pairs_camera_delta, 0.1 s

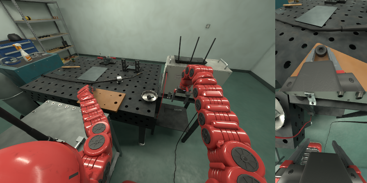R 316 77 711, 0 76 65, 97 17 -19, 80. L -459 -25 935, -27 -7 96, 95 -21 25, 39. Camera 631, 0 -76 -65

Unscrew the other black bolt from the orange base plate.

R: position x=-1 y=+0 z=+3 rotation rx=-0.1 ry=+0.0 rz=-0.1 | L: position x=+3 y=-1 z=+0 rotation rx=-0.1 ry=-10.1 rz=-8.6 grip=-9
